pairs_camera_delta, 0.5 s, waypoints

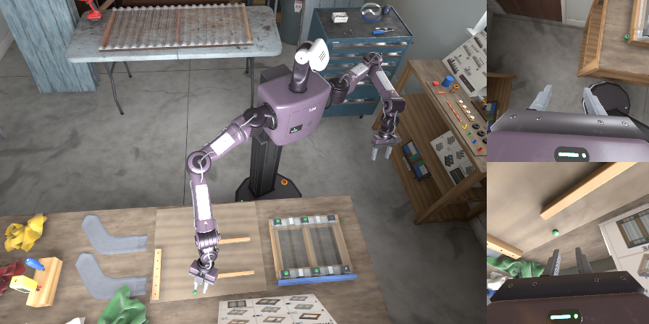R -179 532 1220, -20 87 46, 93 31 -19, 30. L 710 -27 1500, 5 84 55, -99 11 -8, 62. Base. Camera 1404, 2 -58 -82

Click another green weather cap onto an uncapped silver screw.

R: position x=-38 y=+28 z=+31 rotation rx=-1.0 ry=+2.1 rz=+3.0 | L: position x=+0 y=+1 z=+0 rotation rx=+0.0 ry=+0.0 rz=+0.0 | base forward=+0 left=+0 turn_left=+0.0
